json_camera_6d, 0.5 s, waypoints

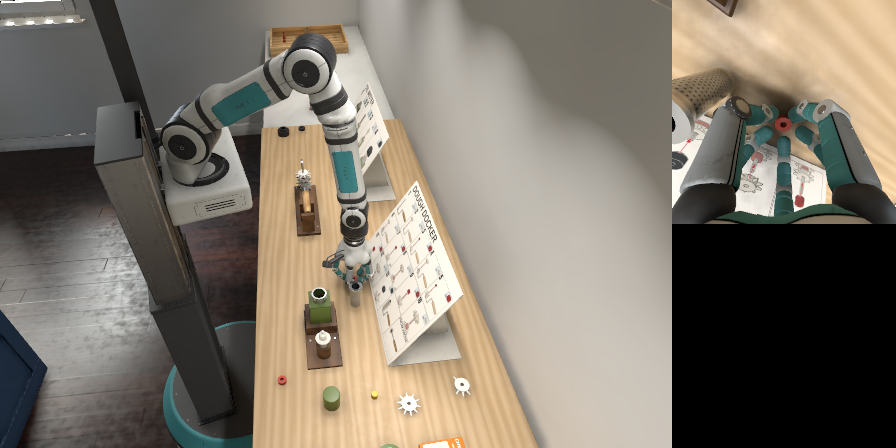R 52 155 1375, 1 74 67, 25 -65 72, 31, tips 0 -25 145, 21 -7 145, 13 18 145, -14 19 145, -22 -7 145. Base. Camera 1059, -2 -74 -67
{"arm": {"position": [0.052, 0.155, 1.375], "rotation": [-0.968, -0.158, 0.193, 0.249, -0.649, 0.719], "gripper": 0.031, "thumb": [0.000, -0.025, 0.145], "index": [0.021, -0.007, 0.145], "middle": [0.013, 0.018, 0.145], "ring": [-0.014, 0.019, 0.145], "little": [-0.022, -0.007, 0.145]}, "base": [0.000, 0.000, 0.000]}

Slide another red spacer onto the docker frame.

{"arm": {"position": [0.052, 0.161, 1.381], "rotation": [-0.968, -0.157, 0.194, 0.249, -0.649, 0.719], "gripper": 0.016, "thumb": [0.000, -0.017, 0.147], "index": [0.015, -0.004, 0.147], "middle": [0.010, 0.013, 0.147], "ring": [-0.010, 0.014, 0.147], "little": [-0.015, -0.005, 0.147]}, "base": [0.000, 0.000, 0.000]}
